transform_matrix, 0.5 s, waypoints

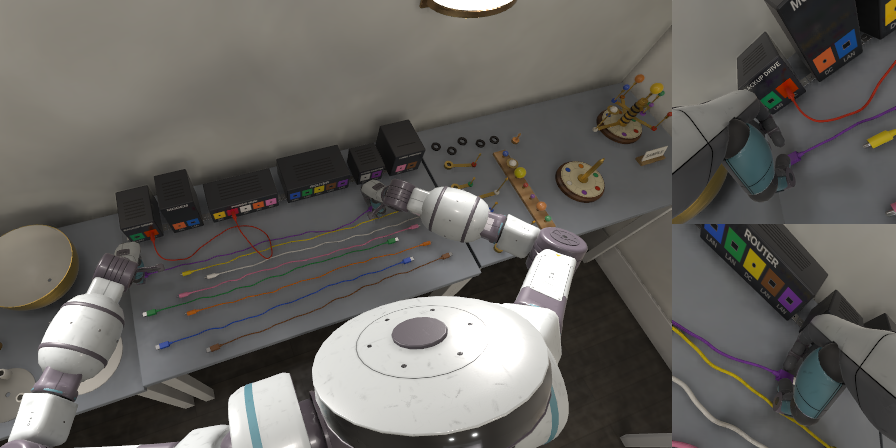R 677 -306 5, -6 -12 -99, 99 14 -7, 5, tips 24 40 133, 26 77 135, 9 55 93. L 663 483 39, -8 10 -99, -100 -6 7, 5, tips 24 -40 133, 26 -77 135, 9 -55 93. Base. Camera 52 148 1269, 42 -21 -88, -33 -94 7
right matrix: -0.146 0.988 -0.056 0.677 0.983 0.139 -0.119 -0.306 -0.110 -0.072 -0.991 0.005; gripper: 0.005; thumb: 0.024 0.040 0.133; index: 0.026 0.077 0.135; middle: 0.009 0.055 0.093
left matrix: 0.056 -0.996 -0.076 0.663 -0.993 -0.063 0.095 0.483 -0.100 0.070 -0.993 0.039; gripper: 0.005; thumb: 0.024 -0.040 0.133; index: 0.026 -0.077 0.135; middle: 0.009 -0.055 0.093
base: 0.000 0.000 0.000

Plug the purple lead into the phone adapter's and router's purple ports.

right matrix: -0.192 0.980 -0.050 0.674 0.976 0.185 -0.113 -0.291 -0.101 -0.070 -0.992 0.003; thumb: 0.024 0.040 0.134; index: 0.026 0.076 0.135
left matrix: 0.056 -0.996 -0.076 0.663 -0.993 -0.064 0.100 0.469 -0.104 0.070 -0.992 0.014
